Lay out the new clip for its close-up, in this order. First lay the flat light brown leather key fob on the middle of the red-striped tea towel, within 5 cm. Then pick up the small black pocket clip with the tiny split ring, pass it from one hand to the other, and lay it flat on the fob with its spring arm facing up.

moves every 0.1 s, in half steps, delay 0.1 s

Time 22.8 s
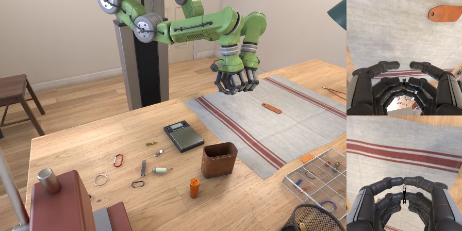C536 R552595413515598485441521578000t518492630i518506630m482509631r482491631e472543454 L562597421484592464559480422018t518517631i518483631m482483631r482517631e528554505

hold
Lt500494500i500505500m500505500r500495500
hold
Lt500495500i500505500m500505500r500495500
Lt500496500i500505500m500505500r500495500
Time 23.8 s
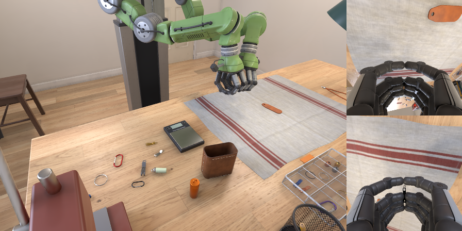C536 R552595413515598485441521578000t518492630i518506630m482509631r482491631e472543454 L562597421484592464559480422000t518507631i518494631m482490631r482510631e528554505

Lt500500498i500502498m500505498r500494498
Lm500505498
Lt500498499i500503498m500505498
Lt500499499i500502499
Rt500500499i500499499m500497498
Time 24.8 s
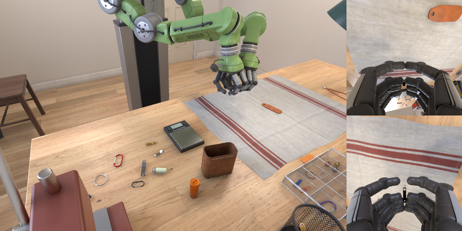C536 R552595413515598485441521578015t518484631i518515630m482515631r482485631e472543454 L562597421484592464558480422000t518508630i518494630m482491631r482509631e528554505

Rm500502500
hold
R496496499
R490492497
R481488493 L500498502500498502500
R472486486 L511498507501494506500
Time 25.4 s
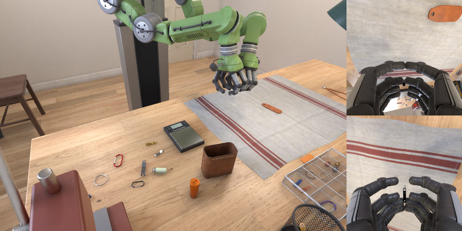C536 R551594413515598485441521578019t518482631i518517631m482517631r482482631e472543454 L562597421484592464559480422000t518508630i518494630m482491631r482509631e528554505

R463484479 L523498507501486508500
R450484473 L535500505501472510500
R439482468 L542502500501456510500
R431482465 L550506497503440510500
R433482467 L552506493505432507500m500504498
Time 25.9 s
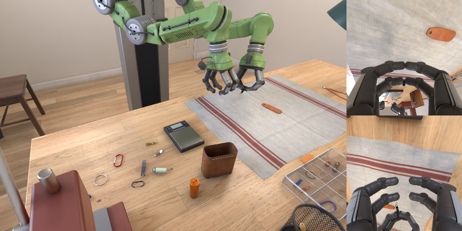C536 R539590406516598485441521578019t518482631i518517631m482517631r482482631e465545453 L571597421486591461578486439000t518508630i518494630m482491631r482509631e530554504

R439484470 L551508491505426507500
R450488476 L547512490505426505500
R461490483 L545516490505424505500
R470492490 L543516488505424505500
R481494493 L539518491505428507500
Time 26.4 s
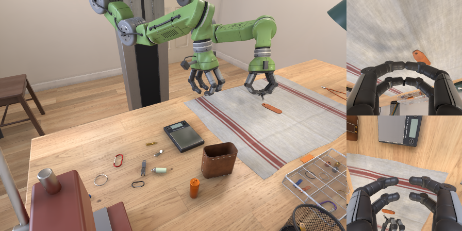C536 R525587399516598485441521578019t518482631i518517631m482517631r482482631e456547453 L585601418506593463600494501000t518508630i518494630m482491631r482509631e533554501

R488496498 L535520491505434507500
L529520494505442505500
L522516495503454504500
R498500500 L516512496501464504500
L512508498501474504500
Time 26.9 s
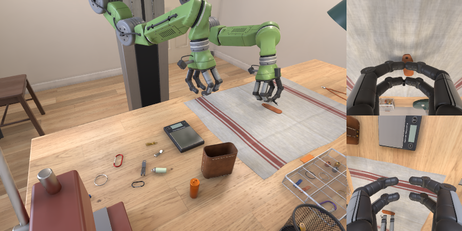C536 R523586399515598485441521578019t518482631i518517631m482517631r482482631e455547453 L593606416517595473586499551000t518508630i518494630m482491631r482509631e536553495

L506506499500482502500
L502502500500490500500
L500500500500496500500
hold
hold
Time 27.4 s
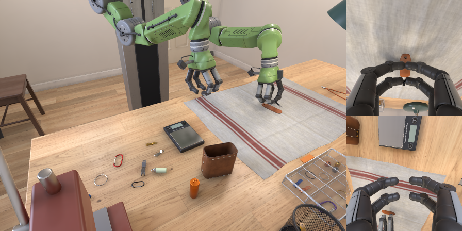C536 R523586399515598485441521578019t518482631i518517631m482517631r482482631e455547453 L595608416519595475580500560000t518508630i518494630m482491631r482509631e537553493

L503512506488500489500
L505524509479498483500
R498498502 L501520510491498493500
L499506504509500507500
L496502503518500514500t500498499i500503498m500506497r500494497
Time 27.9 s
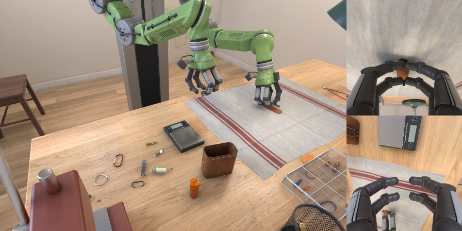C536 R523586399515598485441521578019t518482631i518517631m482517631r482482631e455547453 L596611417524592469579500561000t518508630i518494630m482491631r482509631e534556498

L495502505518500514500t500497498i500505497m500508496r500492496
L493500507514500510500
L493500509511500507500
L493498509509500507500m500507496
L493498509507500505500
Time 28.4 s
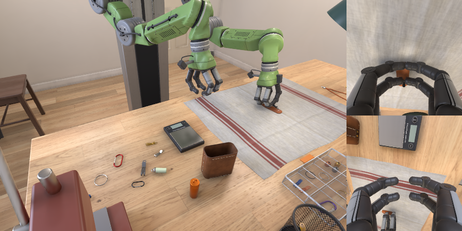C536 R523586399515598485441521578019t518482631i518517631m482517631r482482631e455547453 L595612419515597482579500561000t518507629i518495629m482491631r482509631e538552492

L493500507505500503500t500499500i500502500m500505498r500495498
L493500507505500503500i500501500m500504498r500496498
L495500507509500507500
L495502507511500509500
L495502505512500511500
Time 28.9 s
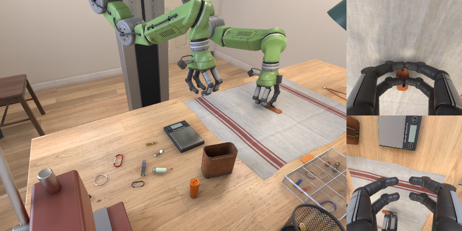C536 R523586399515598485441521578019t518482631i518517631m482517631r482482631e455547453 L593613421509599488579500561000t518508630i518495630m482491631r482509631e540551490

L495502507511500509500
L497500505509500505500
hold
hold
hold
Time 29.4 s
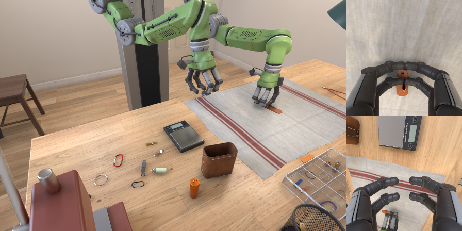C536 R523586399515598485441521578019t518482631i518517631m482517631r482482631e455547453 L593614422504600495579500561000t518508630i518495630m482491631r482509631e543549486

hold
hold
Lt500502499i500498499m500501498r500499498
Lt500506500i500493500m500496499r500504499
Lt500509502i500489501m500493500r500507500
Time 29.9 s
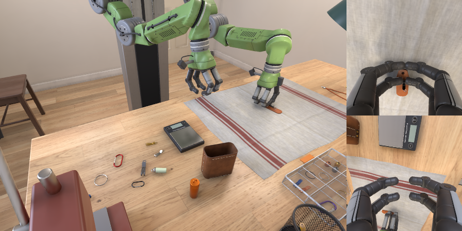C536 R523586399515598485441521578019t518482631i518517631m482517631r482482631e455547453 L593614422504600495579500561000t518509630i518494630m482491631r482510631e543549486

Lt500507501m500493500r500507500
hold
Lr500502500
hold
hold
L498492502
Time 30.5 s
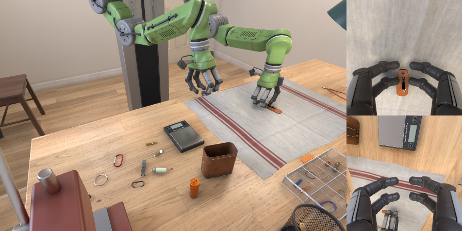C536 R523586399515598485441521578019t518482631i518517631m482517631r482482631e455547453 L593614422504600495579500561018t518517631i518483631m482483630r482517631e543549486

L498488502
L496480503498500498500
L495474505
L489466512495500497500
L486462516493500495500
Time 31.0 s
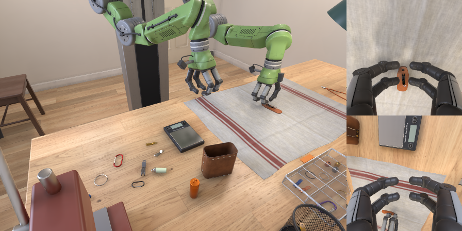C536 R523586399515598485441521578019t518482631i518517631m482517631r482482631e455547453 L592609422505600494579500561018t518517631i518483631m482483630r482517631e542549487

L481456525489500493500
L476450530487500492500
L471446538484500488500
L467444543482500486500
L469450539484500486500
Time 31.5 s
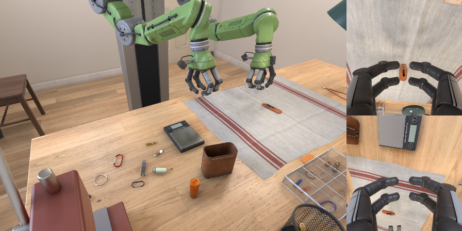C536 R523586399515598485441521578019t518482631i518517631m482517631r482482631e455547453 L587596430514597482579500561018t518517631i518483631m482483630r482517631e533552499

L474460532486500490500
L483474521491500493500
L490484514495500497500
L495492507498500498500
hold
